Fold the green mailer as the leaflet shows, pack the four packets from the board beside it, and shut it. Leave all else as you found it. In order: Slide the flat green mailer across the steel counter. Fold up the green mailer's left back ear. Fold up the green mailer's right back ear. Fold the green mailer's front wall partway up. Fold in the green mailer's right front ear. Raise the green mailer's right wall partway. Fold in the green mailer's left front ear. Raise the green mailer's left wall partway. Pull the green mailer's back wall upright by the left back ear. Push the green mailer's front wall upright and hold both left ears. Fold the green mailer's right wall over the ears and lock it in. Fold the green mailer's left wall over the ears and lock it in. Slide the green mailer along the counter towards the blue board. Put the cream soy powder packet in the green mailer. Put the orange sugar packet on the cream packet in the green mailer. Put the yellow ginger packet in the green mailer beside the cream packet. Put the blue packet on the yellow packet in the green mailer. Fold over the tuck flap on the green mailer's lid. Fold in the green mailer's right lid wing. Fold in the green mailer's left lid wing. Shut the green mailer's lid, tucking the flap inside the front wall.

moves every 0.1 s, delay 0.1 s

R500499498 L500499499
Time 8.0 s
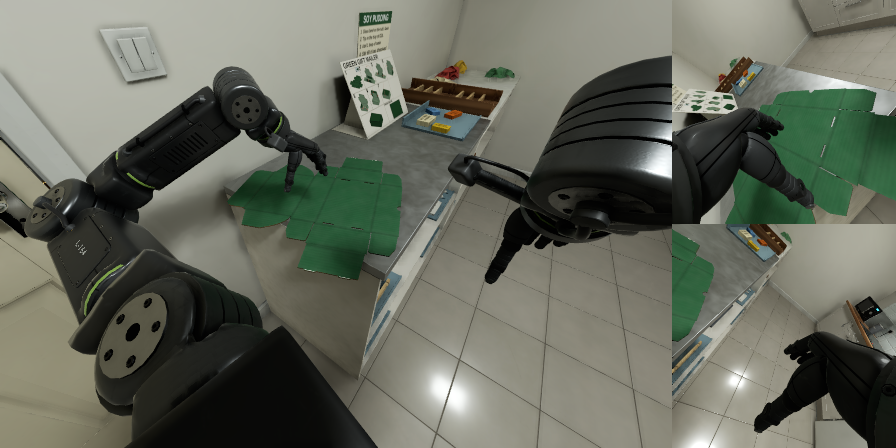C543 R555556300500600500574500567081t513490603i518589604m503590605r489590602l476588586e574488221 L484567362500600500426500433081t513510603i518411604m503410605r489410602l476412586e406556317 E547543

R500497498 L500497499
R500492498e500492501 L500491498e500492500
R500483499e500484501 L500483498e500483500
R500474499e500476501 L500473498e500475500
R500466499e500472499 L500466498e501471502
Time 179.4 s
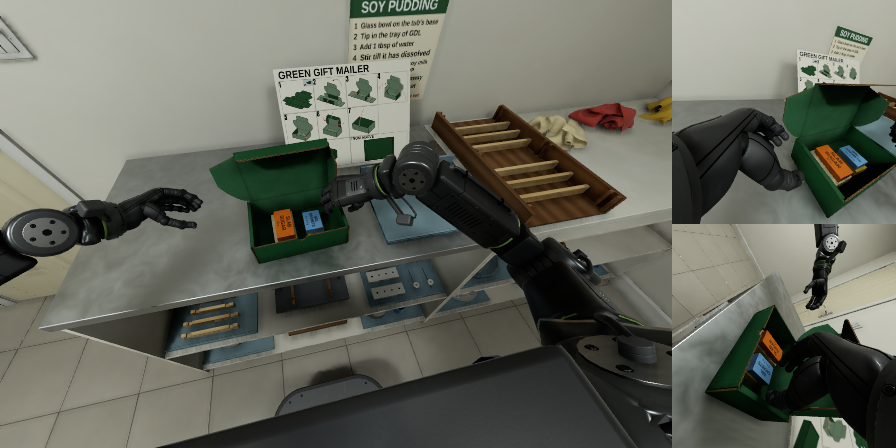C552 R498601343487591540401491490036t513515605i517564605m503564605r489564602l477566592e588590299 L425591336578561517520502402045t513489604i518432605m503432605r490432602l477431592e371552236 E488552

R471548521 L493505562
R483547517 L499505553
R492540511 L502503534
R497529506 L502501516
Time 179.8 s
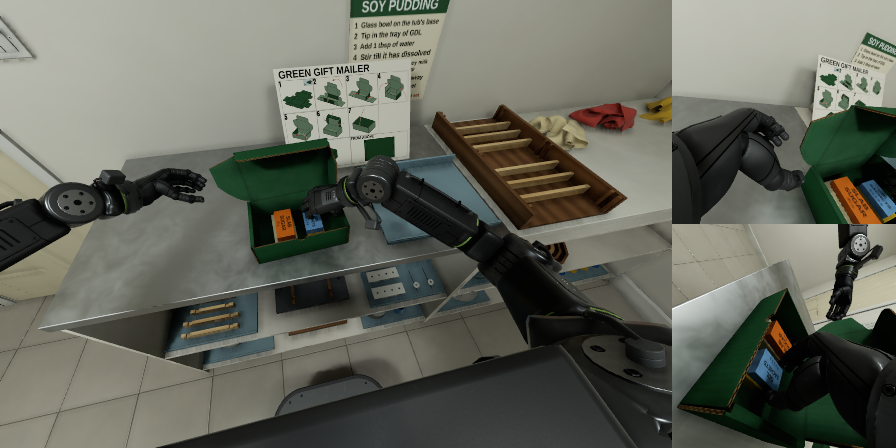C552 R491613349489591540401493488036t513515605i517564605m503564605r489564602l477566592e581592301 L423592351579557521526499403045t513489604i518432605m503432605r490432602l477430592e374555247 E488552

hold
hold
hold
R502508501
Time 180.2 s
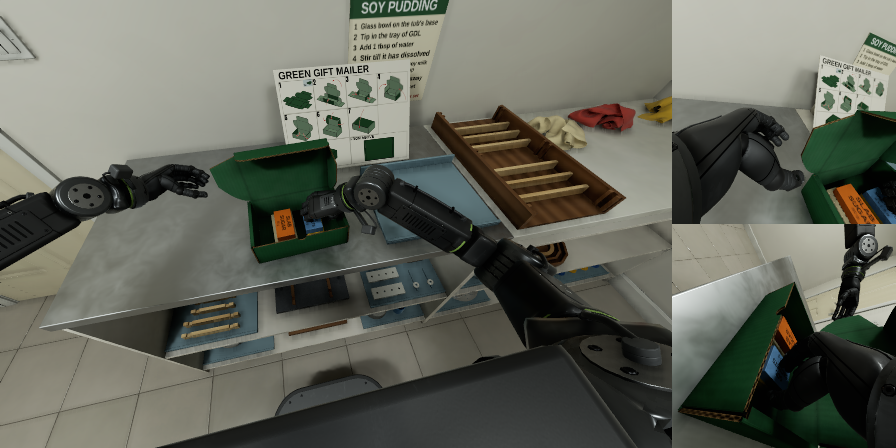C552 R489617350487590541401492488035t513515605i516563604m503564605r489564602l477566592e580595301 L423592355579557522527500404045t513489604i518432605m503432605r490432602l477430592e375556252 E488552

Ri502502502
L501500500
hold
hold
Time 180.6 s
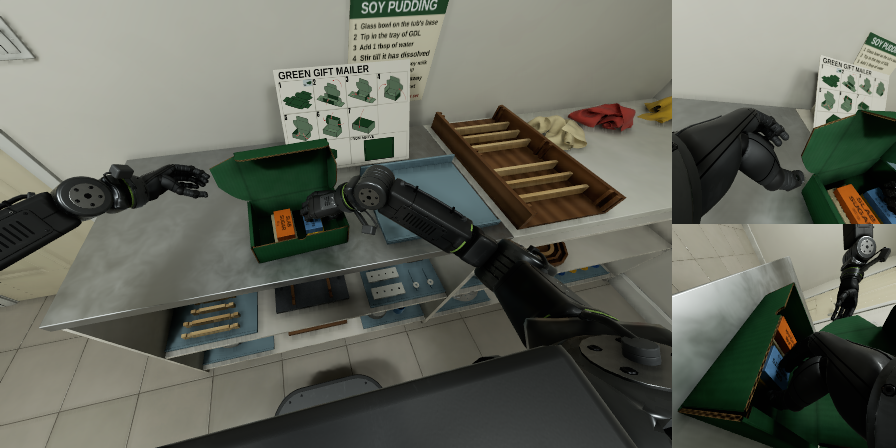C552 R489617350487590541401491488035t513515605i516563605m503564605r489564602l477566592e580595301 L423592355579557522527500404045t513489604i518432605m503432605r490432602l477430592e375556252 E488552

R502509501i503502501 L521501501
R502510501i503503501 L539503499
L544502485e500480505
Ri504503501 L537501468
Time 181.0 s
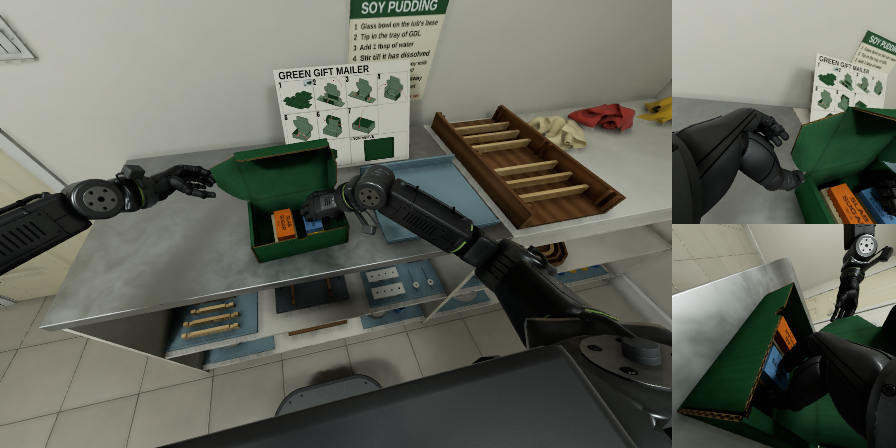C552 R489617350487590541401491488035t513515605i516563605m503564605r489564602l477566592e580595300 L431593354579558522527499404045t513489604i518432605m503432605r490432602l477430592e375554254 E488552

Ri504503501 L531502458
L533503459
Ri504502501 L540503471
Ri505503501 L547499486m500502500
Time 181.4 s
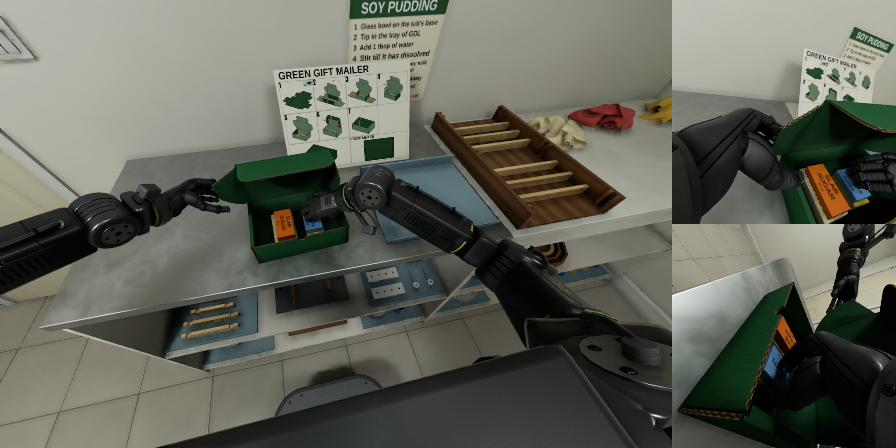C552 R490617350487590541401491488035t513515605i516563605m503564605r489564602l477566592e580595300 L439594343579558522527500404046t513489604i518430605m503431605r490432602l477431592e374552249 E488552

L550497504i500504500
Ri505504501 L548496518i501506500
R502511500i505504501 L541497531i501506500
L530498539
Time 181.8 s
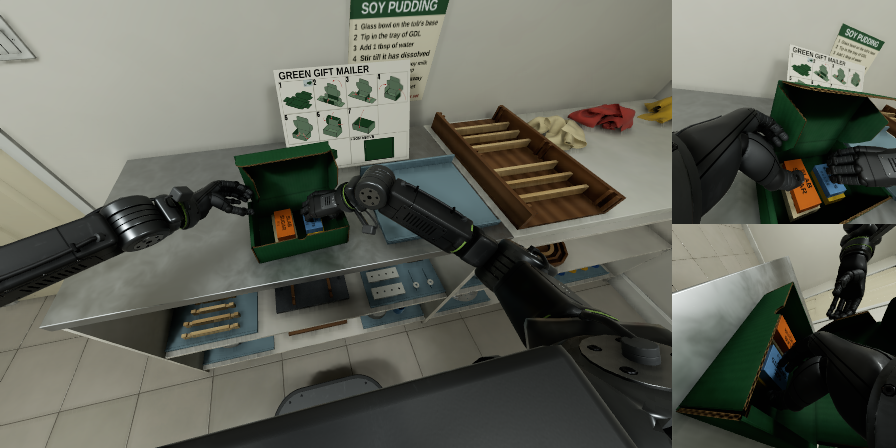C552 R489617351487590542401491488036t513515605i517564605m503564605r489564602l477566592e580595301 L454593345579558522527499404043t513489604i517435605m503433605r490432602l477431592e377559257 E488552

Ri505503501 L517499539
L506499533i500498500m500499500e514495527
L501499522501500500500i500498500
Li500498500m501497500
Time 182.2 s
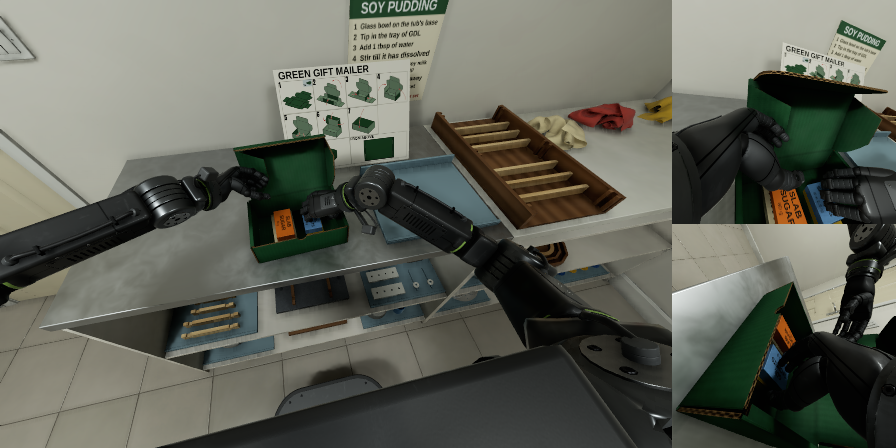C552 R489617351486590542401490488036t513515605i518564605m503564605r489564602l477566592e580595300 L458592355579557521527499404043t513489604i518434605m503434605r490432602l477430592e382559266 E488552

L499500505
L499500498
L498501480m500496501
L494502461
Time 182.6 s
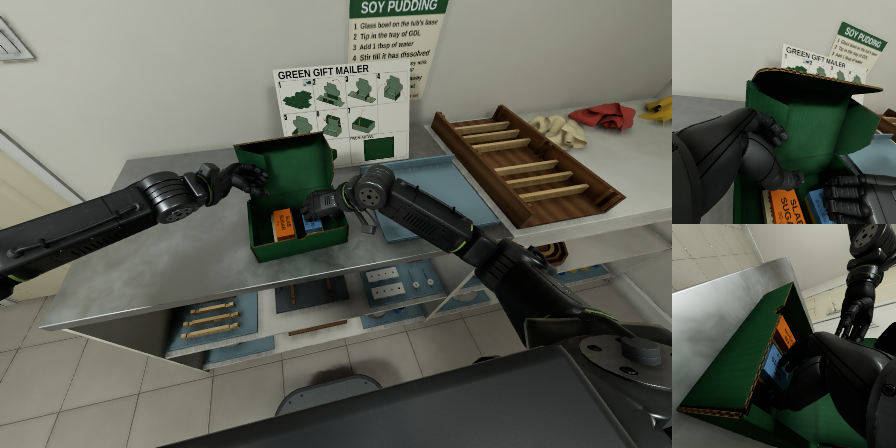C552 R489617351486590542401490488036t513515605i518564605m503564605r489564602l477566592e580595300 L458592356579557522527500404044t513489604i518433605m504434605r490432602l477430592e382559267 E488552

L482502448
R501508498 L469501446
R501493489 L455499453
R501476479498501497500 L448494465m500501499
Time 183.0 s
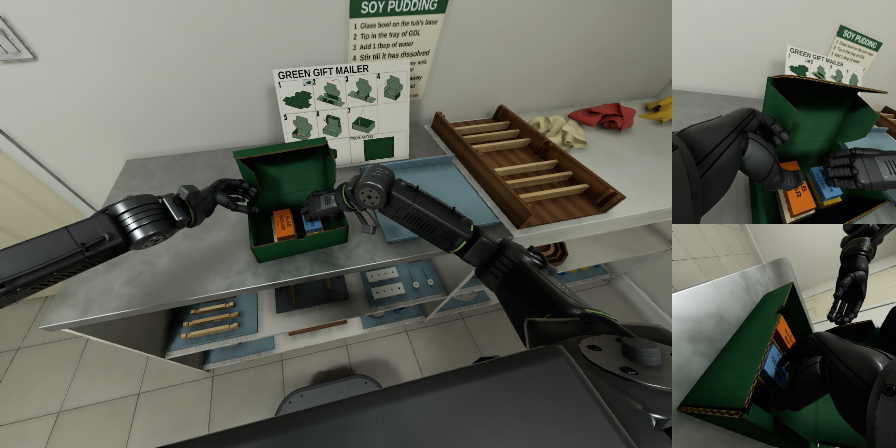C552 R489616350486590541401490488036t513515605i518564605m503564605r489564602l477566592e580595300 L452593342579557523527500404045t513489604i518433605m503430606r490432602l477430592e377560255 E488552

R500462466497500497500 L450479486m500502499e487467464
R498453457496500498500i499499500e505482511 L459462506
R495460449495500498500i497498499e505475515 L472449524m500501500
R490472444493500498500i496497499e505469519 L484443536
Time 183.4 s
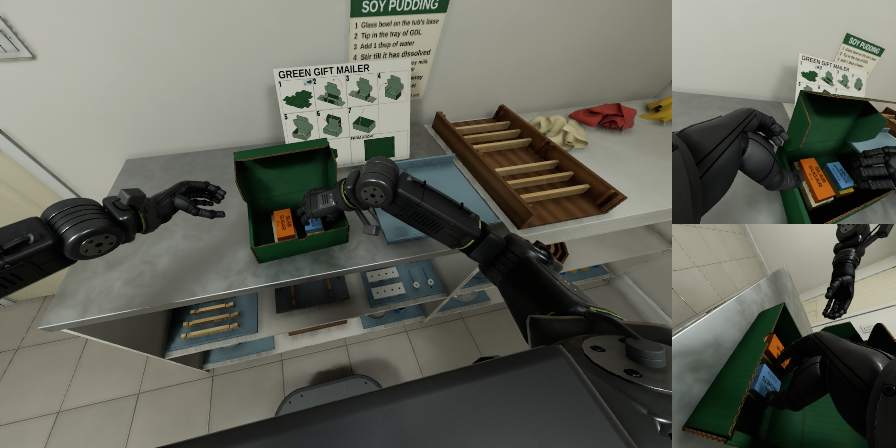C552 R489606340489591539401493489037t513515605i521566606m503564605r489564602l477566592e581592301 L438586338579557522527500404044t513489604i518433605m504432605r490432602l477430592e372551241 E488552

R485489441491500497500e498477517 L498443542
R481505442491500497500e491486514 L512446544
R478524454495500499500e488499506 L528455543
R478539470500500501500e488512498 L541466540500500500500
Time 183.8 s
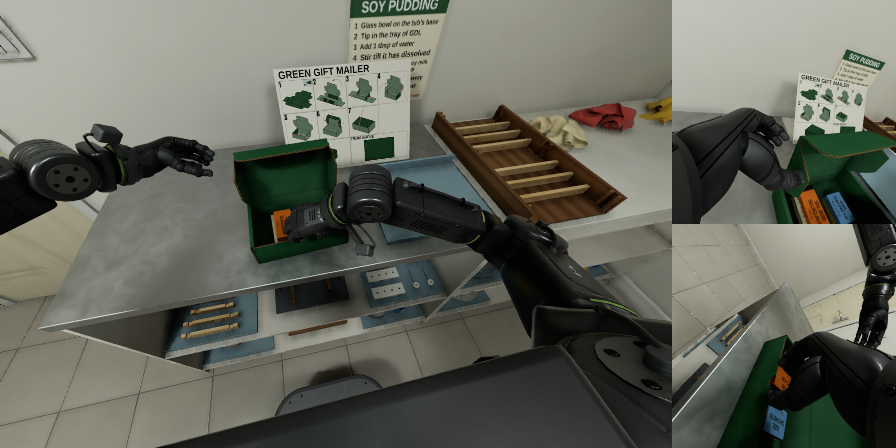C552 R483604321492595531401495490036t513515605i518563605m503564605r489564602l477566592e580585307 L438568352579557521526500403044t513489604i518433605m504432605r490432602l477430592e375543253 E488552

R481549487504500502500 L551489531499500500500
R486552499505500502500 L553512522498499499500
R491545505 L544531510496499499500
R495536506 L530538502496499498500
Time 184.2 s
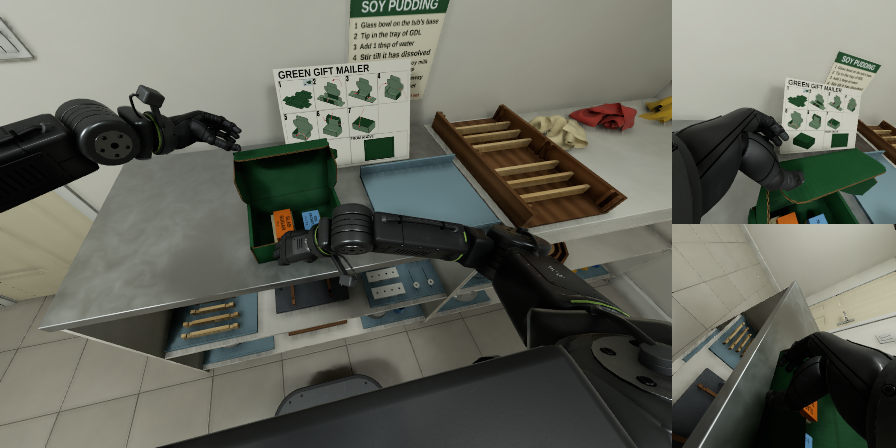C552 R478619319491593535401494490036t513515605i518563605m503564605r489564602l477566592e577591304 L453568360579558520526497404044t513489604i518433605m504432605r490432602l477430592e382541266 E488552

R498523504 L516530498497500499500
L508519497
L504509498499500500500
hold
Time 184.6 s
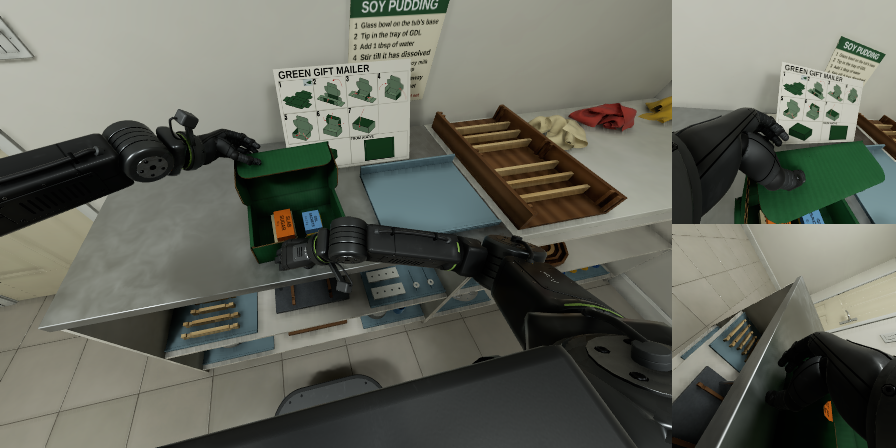C552 R477624320490593536401494490036t513515605i518563605m503564605r489564602l478566592e578593302 L457575360580557518526494404045t514490604i518433605m504432605r490432602l477430592e383544269 E488552

Rl499500500 Lt498499500
Lt497499501
hold
Rl498500500
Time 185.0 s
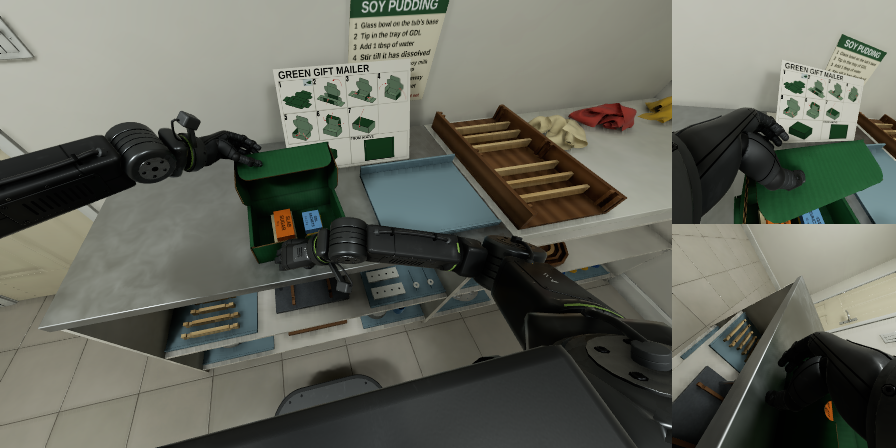C552 R477625320490593536401494489036t513515605i518563605m503564605r489564602l478566592e578593302 L457576360580557518526494404045t514490605i518433605m504432605r490432602l477430592e383544269 E488552

hold
hold
L502501494505500502500
R500500501 L503503485512499504500t497498499
R499499501500499500500l498500500 L505505477519499505500
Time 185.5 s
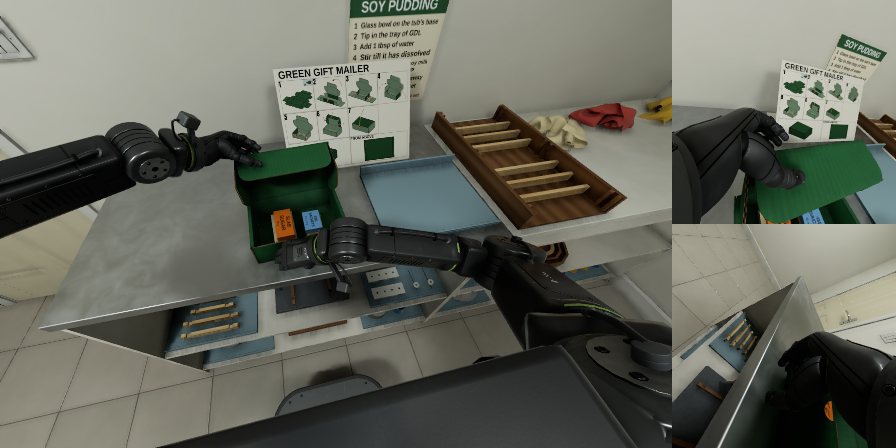C552 R477625320490593536401494489036t513515605i518563605m503564605r489564602l478566592e578593302 L457576359579558519526496404044t513489605i518433605m504432605r490432602l477430592e383545268 E488552

L507506473523500506500
L508507473524500506500
R500500500l498500500 L508508474523500506500t497501500
L508509476522500505500
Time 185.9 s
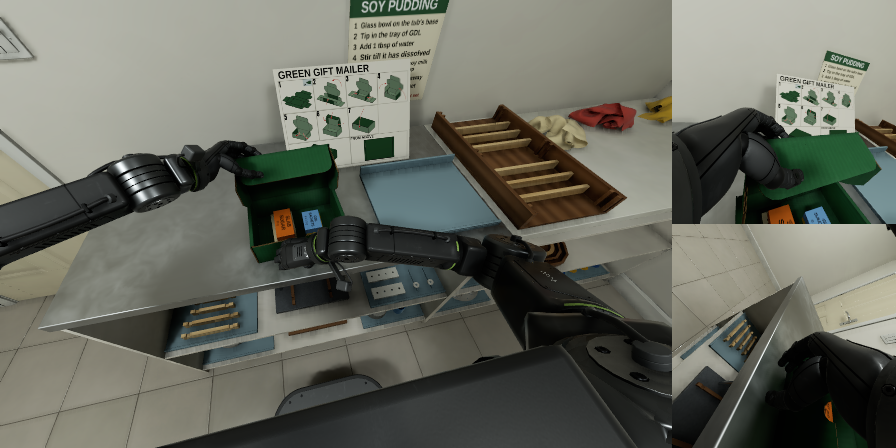C552 R477624320490593536401494488036t513515605i518563605m503564605r489564602l477565592e577593303 L458578352575557532526519405043t512487604i518432605m504432605r490432602l477430592e379557261 E488552

Rl497501500 L507509478520500505500e498535481
L506509480518500504500t498501500
L505509482517500504500
L505509483516500504500
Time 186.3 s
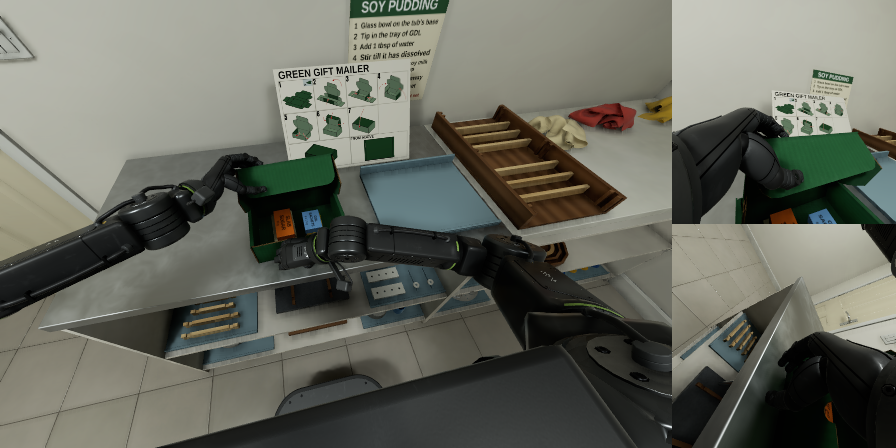C552 R477625320490593536401494488036t513515605i518563605m503564605r489564602l477565592e577593303 L460580347573554543525537411044t512488604i518431605m503432605r490432602l477430592e379565257 E488552

Rl497501500 L505510484515500504500m500501500
L505511485515500504500t499501499i500502500
L505512484516500504500
L506514484518501505500t499501500m500502500
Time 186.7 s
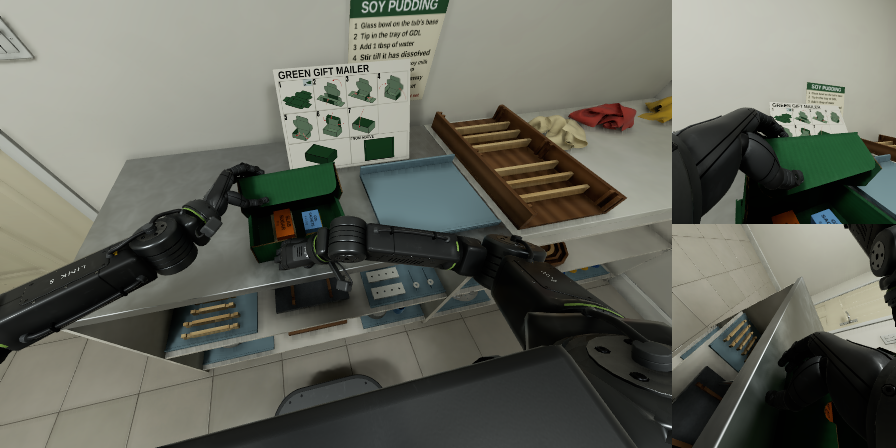C552 R477625320490593536401494488036t513515605i518563605m503564605r489564602l477565592e577593303 L461583343570549551523552418045t512489604i518431605m503431605r490432602l477430592e380574252 E488552

L506516483519500505500i500503500
L506518483520500506500
Rl497502500 L506520483521500506500e522547470
L504517487517500505500
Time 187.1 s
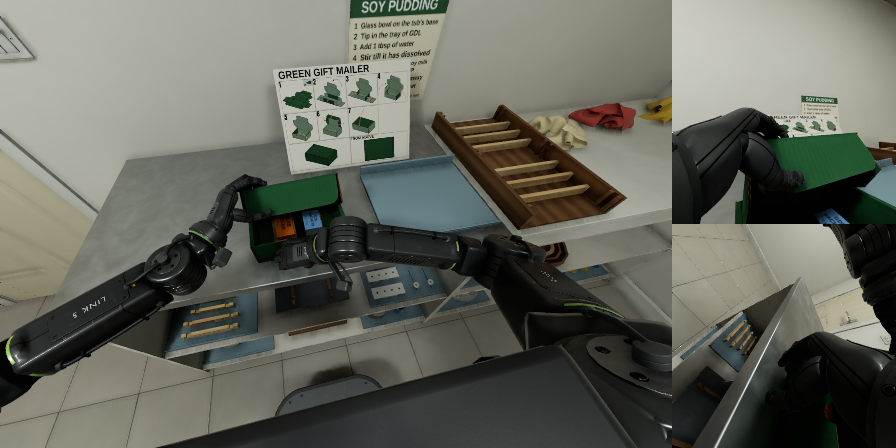C552 R477625321490593536401494488036t513515605i518563605m503564605r489564602l476565592e577593303 L463588338568541561519570431045t512490604i518432605m503432605r490432602l477430592e384589242 E488552

L503512491i500503500
Lt499499500
hold
Rl498501500 Lt499498500
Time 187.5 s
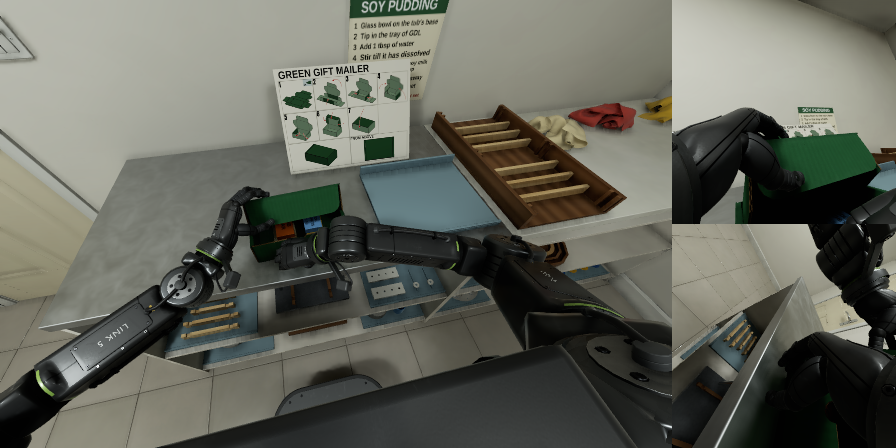C552 R477625321490593536401494488036t513515605i518563605m503564605r489564602l476566592e577593303 L463591335567536565517578440045t512490604i518432605m503433605r490432602l477430592e387595238 E488552

hold
Rl498500500
R510498500 L501503498504500501500
R523495500 L502507495509500502500t500498500i500502500r500501500l500501500
R540490503 L503515491514500504500t500495500i500503500r500506500l500505500
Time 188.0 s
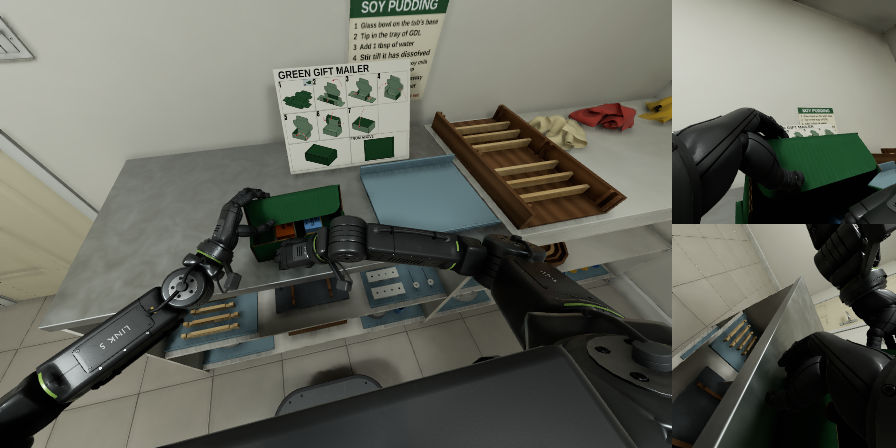C552 R478624321490593536401494488036t513515605i518563605m503564605r489564602l475566592e580592302 L463592335567535566517579441045t513490605i518432605m503433605r490432602l477430592e389597237 E488552

R553484505t500499500i500501500m500501500r500501500l501501500 L504521488516500505500t501488499i500506500m500503500l500506500
R560478509t500493500i500507500m500506500r500506500l502506500 L505522487515500505500t501482497i500510499m500505499
R562474513t500488500i500512500m500512500r500512500l502510500 L505519488512501504500t500483497m500505499
R561470517t500483500i500516500m500516500r500516500l501513498 L504516491509501502500t500486497i500511498m500507499r500503499l500503500e496494506
